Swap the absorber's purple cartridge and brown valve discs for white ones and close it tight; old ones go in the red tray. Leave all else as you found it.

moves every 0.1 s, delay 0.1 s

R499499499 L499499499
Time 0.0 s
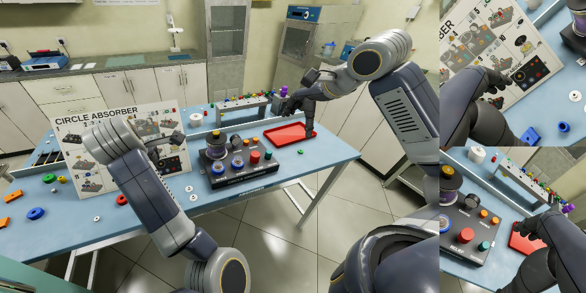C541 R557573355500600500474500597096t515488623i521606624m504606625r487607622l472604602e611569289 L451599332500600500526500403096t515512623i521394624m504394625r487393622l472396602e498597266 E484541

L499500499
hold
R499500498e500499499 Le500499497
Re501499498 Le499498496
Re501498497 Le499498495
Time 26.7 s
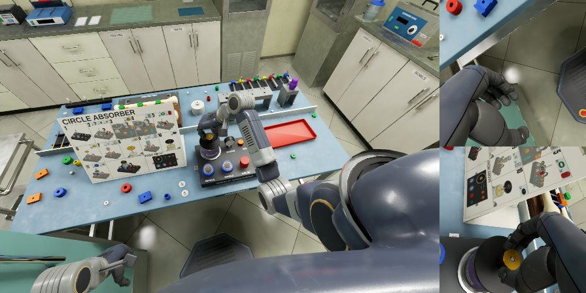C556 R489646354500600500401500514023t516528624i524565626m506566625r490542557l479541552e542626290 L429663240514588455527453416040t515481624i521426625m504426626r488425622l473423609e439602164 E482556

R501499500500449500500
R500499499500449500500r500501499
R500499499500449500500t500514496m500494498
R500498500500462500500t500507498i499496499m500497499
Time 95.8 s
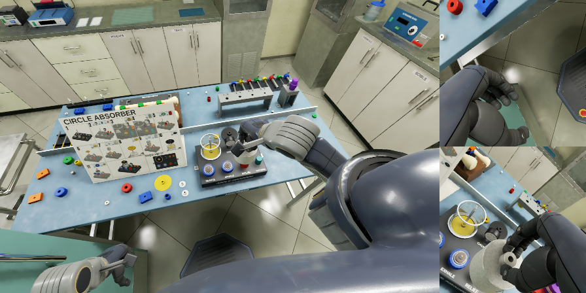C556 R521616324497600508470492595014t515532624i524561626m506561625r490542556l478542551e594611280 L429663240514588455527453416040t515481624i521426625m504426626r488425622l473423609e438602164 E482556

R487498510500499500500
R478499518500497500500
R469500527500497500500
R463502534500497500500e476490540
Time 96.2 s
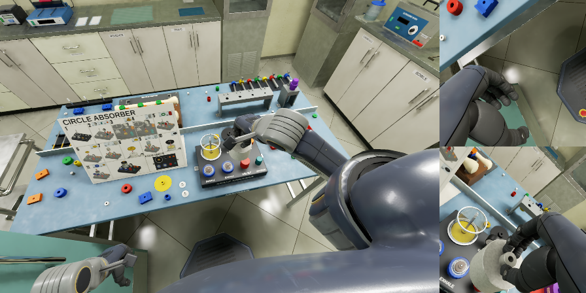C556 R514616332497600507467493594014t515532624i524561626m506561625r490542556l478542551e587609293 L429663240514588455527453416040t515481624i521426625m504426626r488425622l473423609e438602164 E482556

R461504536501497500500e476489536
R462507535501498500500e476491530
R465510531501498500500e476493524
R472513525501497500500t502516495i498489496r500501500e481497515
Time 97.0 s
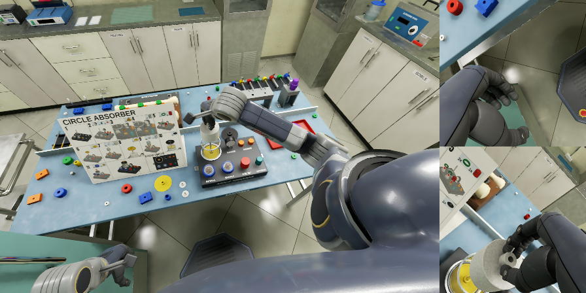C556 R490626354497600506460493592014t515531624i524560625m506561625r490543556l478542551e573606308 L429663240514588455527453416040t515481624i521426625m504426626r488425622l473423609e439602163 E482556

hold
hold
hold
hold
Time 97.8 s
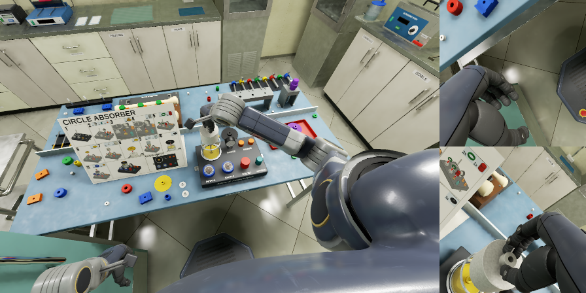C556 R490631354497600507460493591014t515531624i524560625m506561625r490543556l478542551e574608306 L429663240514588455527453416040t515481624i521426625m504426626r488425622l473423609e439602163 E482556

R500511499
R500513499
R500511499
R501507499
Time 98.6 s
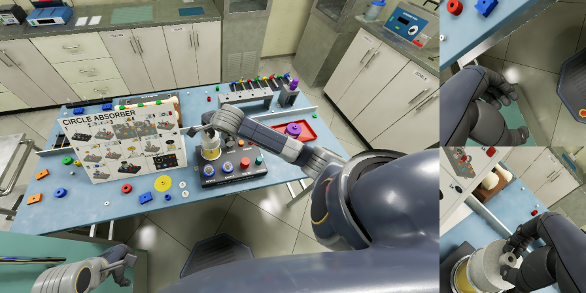C556 R490638354497600507460493591014t515531624i524560625m506561625r490543556l478542551e574611302 L429663240514588455527453416040t515481624i521426625m504426626r488425622l473423609e439602163 E482556

R500519499e502505493
R500525498e502508489
R500527498e501509488
R501528499e500510488
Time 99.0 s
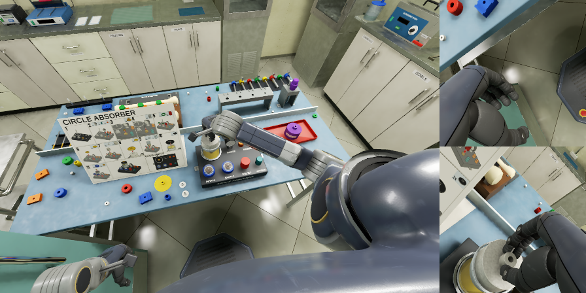C556 R490647354497600507460493591014t515531624i524560625m506561625r490543556l478542551e574614298 L429663240514588455527453416040t515481624i521426625m504426626r488425622l473423609e439602163 E482556

R501526499e500509489
R500519499e500506492
R500511499e500503495
R500504499e500501498
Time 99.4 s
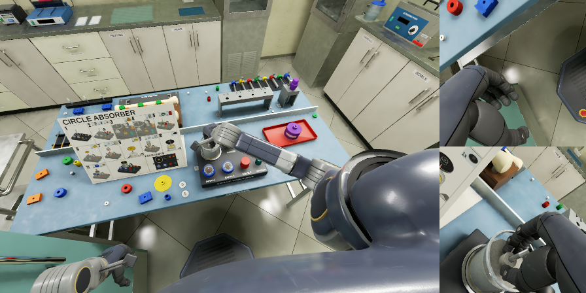C556 R490657354497600507460493591014t515531624i524560625m506561625r490543556l478542551e574617295 L429663240514588455527453416040t515481624i521426625m504426626r488425622l473423609e439602163 E482556

hold
R500500499
hold
Rt501512496i499493497m500494497
Rt500504499i500497499m500498499
Rt500499500i500501500m500501500
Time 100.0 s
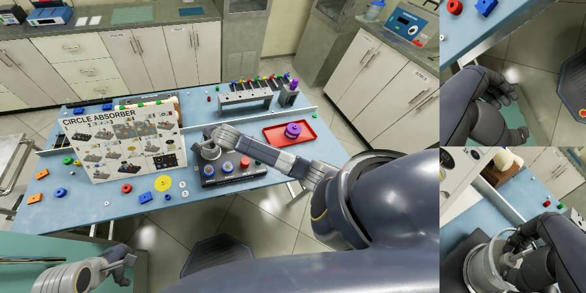C556 R489658354497600507460493591015t515531624i524560625m506561625r490543556l478542551e574617295 L429663240514588455527453416040t515481624i521426625m504426626r488425622l473423609e439602164 E482556

Rt500498500i500502500m500502500
Rt500497500i499504500m500504500
R501500499t500497500i500504500m500505500
Rt500496500i500503500
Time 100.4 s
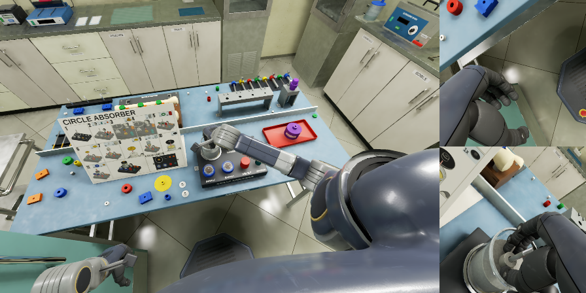C556 R490658354497600507460493591018t515530624i523564625m506562624r490543556l478542551e574617295 L429663240514588455527453416040t515481624i521426625m504426626r488425622l473423609e439602164 E482556

Rt500495500m500506501
Rt500494500m500507501
Rt500493500m500508501
Rt500492501m500509502
R500499499501500501500t500491501m500510502
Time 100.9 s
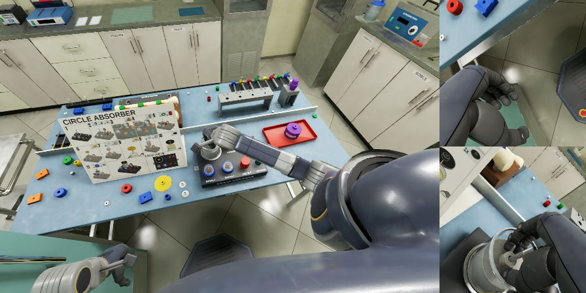C556 R490658354497600507460492591018t515531623i524565625m506561624r490543556l478542551e574617295 L429663240514588455527453416040t515481624i521426625m504426626r488425622l473423609e439602164 E482556

R500498498t500490501m500511502
R500497497502500501500t500489501m500511502
R500496497502500501500m500512502
R500491497t501488501
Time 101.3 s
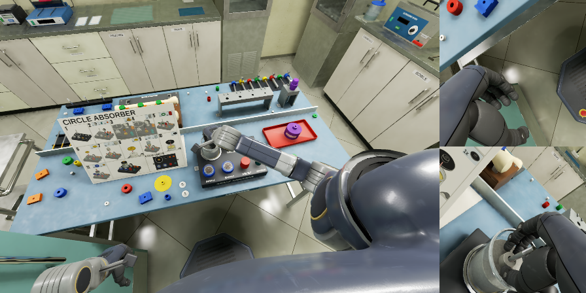C556 R489657353496599509460490591020t514529623i524565625m506564624r490543556l478542551e574618293 L429663240514588455527453416040t515481624i521426625m504426626r488425622l473423609e439602163 E482556

R500484498
R500475499t501490501m500508502
R501470500t500500501i500501500m500499500r500500501l500500501e502490513
R500471499500499500500t500507500m500494499r500499502l500498504e502489514
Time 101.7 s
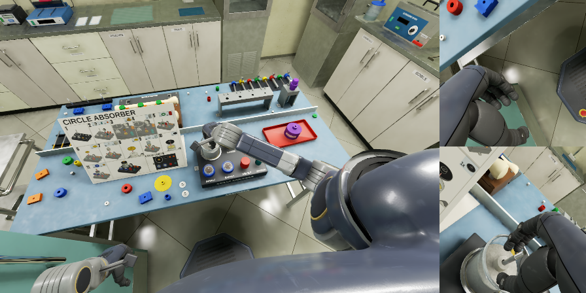C556 R489649353495599510460489591037t515518624i524566625m506574626r490543556l478542551e575615296 L429663240514588455527453416040t515481624i521426625m504426626r488425622l473423609e439602164 E482556

R497476497500498500500t500508500i500501500m500493499r500498506l501497504e500490513
R490485492499497499500r500499504l500499504
R480494486498496499500l500500502
R469502479498496499500r500500502l500500502
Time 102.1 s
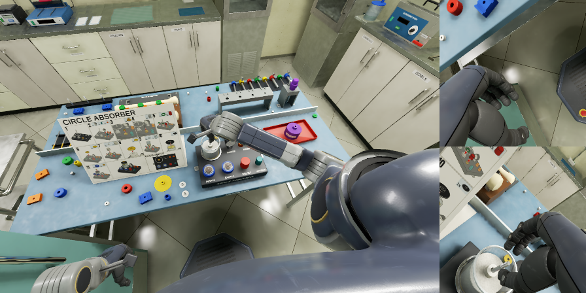C556 R486641351496600508457491590026t515526625i524567625m506567625r490541561l478540555e572613302 L429663240514588455527453416040t515481624i521426625m504426626r488425622l473423609e439602164 E482556

R460508474499496499500t500501500r500499505l501499504
R457512472499496500500r500500502l501500502e468502511
R457515471499496500500r500500502l501500502e467501510
R458517471499496499500r500500501e466502507
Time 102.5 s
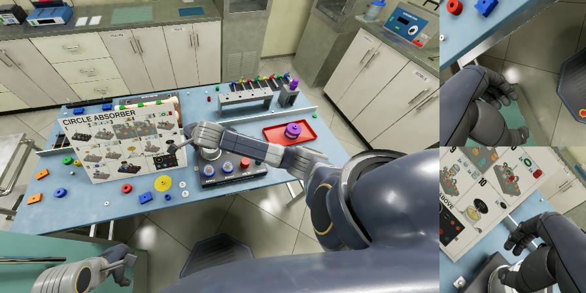C556 R469645341497600506451493587025t515527625i524567625m506567625r490541564l479539558e559613307 L429663240514588455527453416040t515481624i521426625m504426626r488425622l473423609e439602164 E482556

R459520472498496499500e465502503
R460523473498496500500e466502501
R461525474498496500500e466501499
R464528475499496499500e467501497
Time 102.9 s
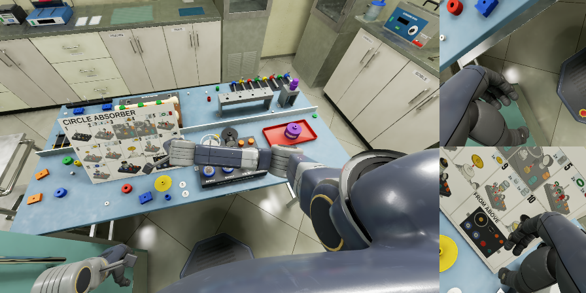C556 R451654329498600503446497584025t516527625i524567625m506567625r490541566l479539559e543614308 L429663240514588455527453416040t515481624i521426625m504426626r488425622l473423609e439602163 E482556

R467530477499496499500e470501495
R475531482499496500500e477502494
R483529488499496500500
R491523494499497500500
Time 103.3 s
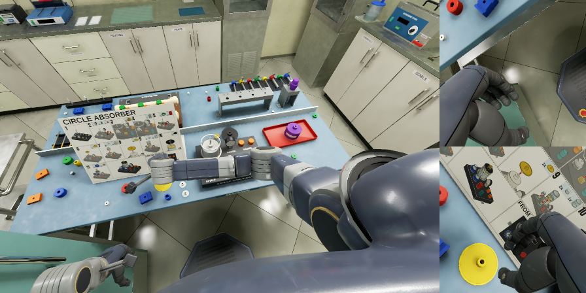C556 R438668320500600501441499581025t516527625i524567625m506567625r490541566l479539559e532614306 L429663240514588455527453416040t515481624i521426625m504426626r488425622l473423609e439602164 E482556

R497516497499498500500
R501508499
hold
hold
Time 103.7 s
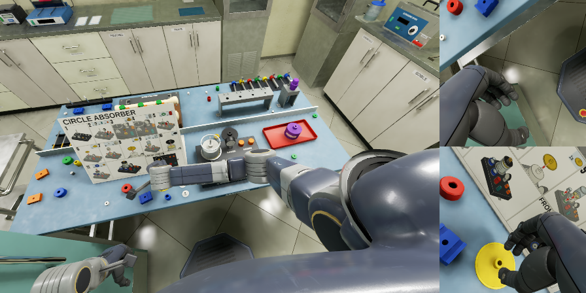C556 R436674319500600500439500579025t516527625i524567625m506567625r490541566l479539559e531615304 L429663240514588455527453416040t515481624i521426625m504426626r488425622l473423609e439602163 E482556

R501499499
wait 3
R502499500
hold
hold
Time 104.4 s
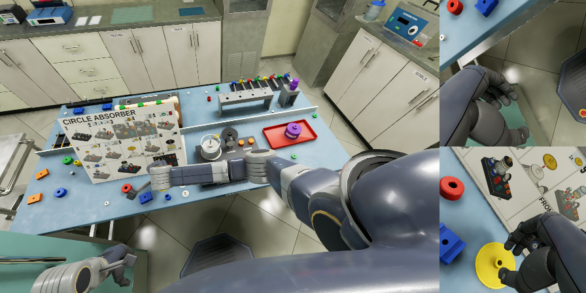C556 R436674319500600500439500579025t516527625i524567625m506567625r490541566l479539559e531615304 L429663240514588455527453416040t515481624i521426625m504426626r488425622l473423609e439602164 E482556

hold
R501506500
R501512500
R501515499
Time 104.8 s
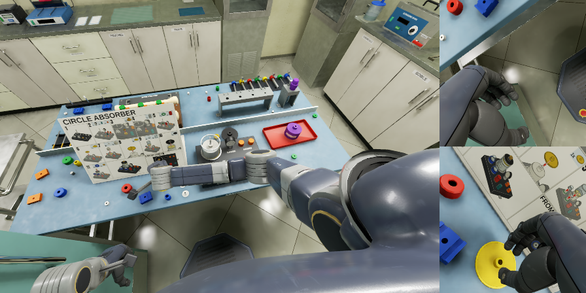C556 R436677319500600500439500579025t516527625i524567625m506567625r490541566l479539559e531616304 L429663240514588455527453416040t515481624i521426625m504426626r488425622l473423609e439602164 E482556

R501514499
R501511499
R501507499t499505500i500496500m500496500
R501503500m500495500
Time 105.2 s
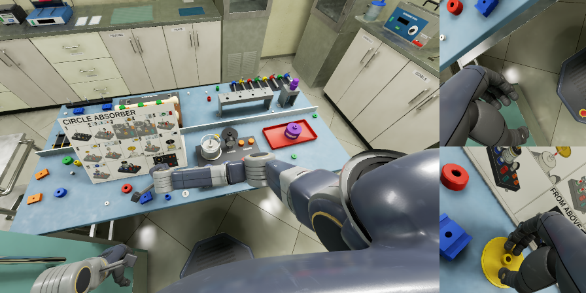C556 R436682319500600500439500579023t515528625i524566625m506566625r490541566l479539559e531617302 L429663240514588455527453416040t515481624i521426625m504426626r488425622l473423609e439602164 E482556

Rt500505500i500495500m500495500
R501500500t500505500i500495500m500495500
Rt500505500i500495500m500495500
R501501499t500505500i500495500m501500500
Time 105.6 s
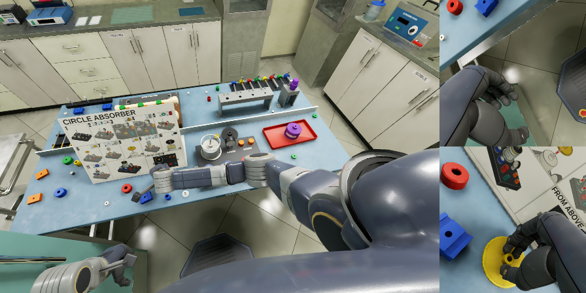C556 R436682319500600500439500579012t515533625i524560626m506560626r490541566l479539559e530617302 L429663240514588455527453416040t515481624i521426625m504426626r488425622l473423609e439602164 E482556

Rt500502499i500499500m500499499
Rt501507498i499498499m500496498r500500499l500500499
Rr500500497l500500497
Rt501507498i499497499m500495499
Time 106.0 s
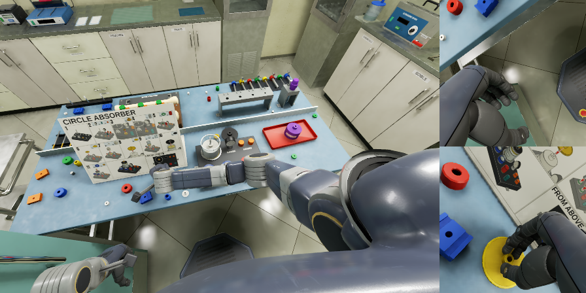C556 R436682319500600500439500579010t515534625i524559625m506560625r490541564l479539558e530617302 L429663240514588455527453416040t515481624i521426625m504426626r488425622l473423609e439602164 E482556

Rr500500497l501500497
R501500499r500500497
R502494499
R502486500t499507498r500501498l500501498e502496505
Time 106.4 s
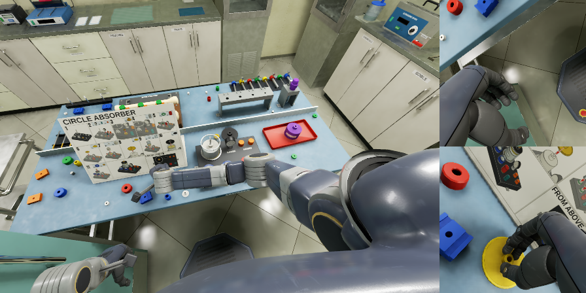C556 R436681319500600500439500579010t516535625i524559625m506559626r490540561l479539555e531617302 L429663240514588455527453416040t515481624i521426625m504426626r488425622l473423609e439602164 E482556

R505474503500501501500e506494508
R511465506500502500500e511495509
R519462510500502500500e517496509
R525462515500503500500e522496509
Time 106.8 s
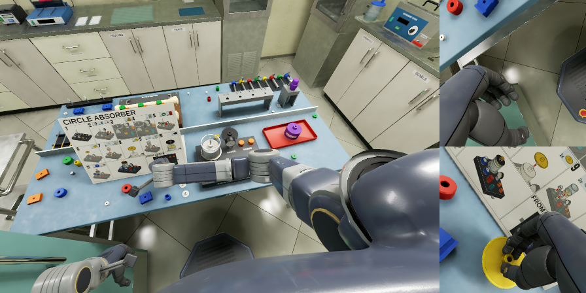C556 R440668322500600500441500581010t515535625i524559625m506560626r490541560l479540554e536615306 L429663240514588455527453416040t515481624i521426625m504426626r488425622l473423609e439602164 E482556

R530464519500504500500e525496508
R533466520500504500500e526496507
R534469521500504499500
R535471522500504499500
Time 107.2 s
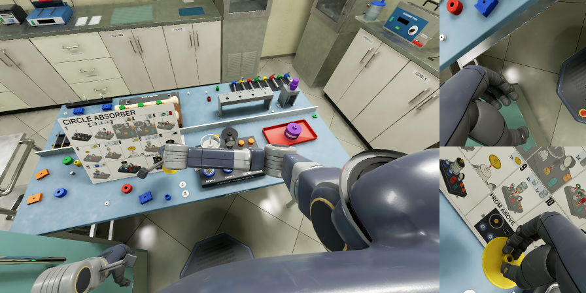C556 R454653331500600500446500584010t515535625i524559625m506560626r490541560l479540554e547613309 L429663240514588455527453416040t515481624i521426625m504426626r488425622l473423609e439602163 E482556

R536473523500503500500
R537475523500503500500e528494502
R538477523500504500500e527493502
R539479524500504500500e527494499
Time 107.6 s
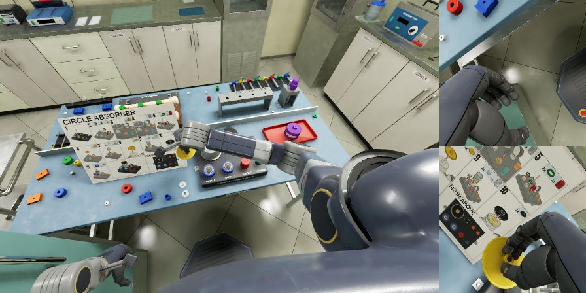C556 R470642341499600500450500587010t515535625i524559625m506560626r490541560l479540554e559611309 L429663240514588455527453416040t515481624i521426625m504426626r488425622l473423609e439602163 E482556

R539483524500504499500e526495497
R537487523500504499500e523495496
R531493520500504500500e520497494
R525500516500504500500
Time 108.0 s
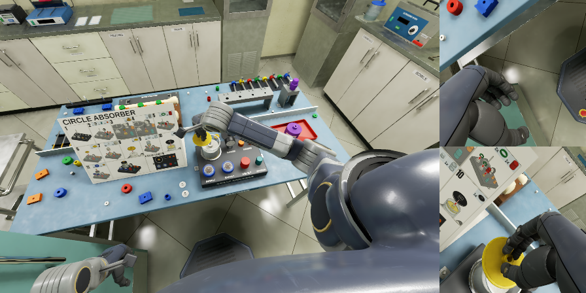C556 R485636351500600500455500590010t515535625i524559625m506560626r490541560l479540554e570610307 L429663240514588455527453416040t515481624i521426625m504426626r488425622l473423609e439602163 E482556

R516506509
R508508504500501500500
R502505501500501500500
hold
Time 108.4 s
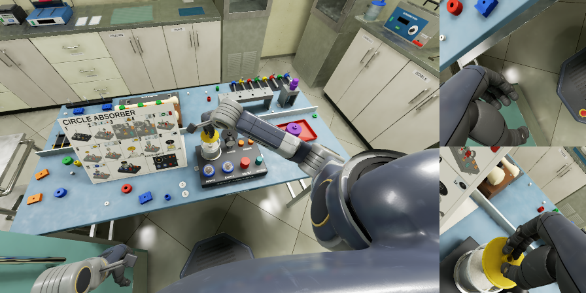C556 R490639354500600500458500591010t515535625i524559625m506560626r490541560l479540554e572611304 L429663240514588455527453416040t515481624i521426625m504426626r488425622l473423609e439602163 E482556

R500500499
hold
R501500499t501506498m500495497r500501499
R500504498
R500509498
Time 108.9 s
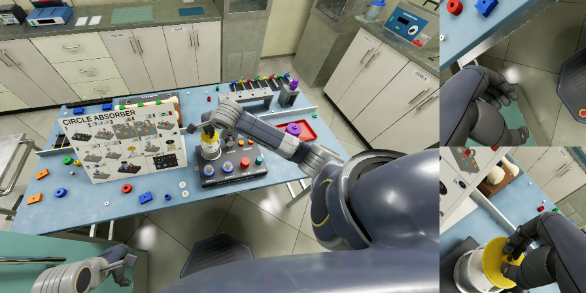C556 R490640354500600500458500591010t515534624i524559625m506559625r490542559l479540554e572611304 L429663240514588455527453416040t515481624i521426625m504426626r488425622l473423609e439602163 E482556

R500513498
R500514499m499497499l500501500
R501513499
R500510499
